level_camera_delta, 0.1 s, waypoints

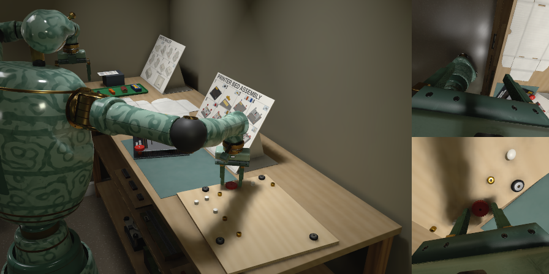R 91 687 1164, -1 100 0, -99 -1 14, 49. L -561 481 1671, 0 100 0, 94 0 34, 110. Base. Camera 720, 0 41 91, 100 -1 0

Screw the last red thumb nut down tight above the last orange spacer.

R500505500 L500500500500500501500 B500500500
